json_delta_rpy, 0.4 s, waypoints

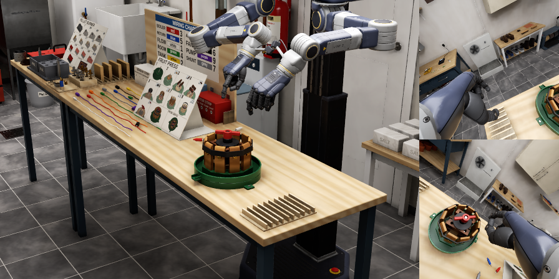R 391 67 290, 0 -1 -100, 100 -2 0, 0, tips 33 78 95, 28 110 121, 5 40 64, -10 38 59, -22 37 55. L 544 417 352, 0 -26 -96, -100 0 0, 31, tips 15 -15 124, 15 -78 125, 6 -43 74, -10 -41 66, -21 -39 60. Base. Camera 1646 1877 979, -49 -79 -37, -84 54 -1

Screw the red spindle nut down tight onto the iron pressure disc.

{"done": true}
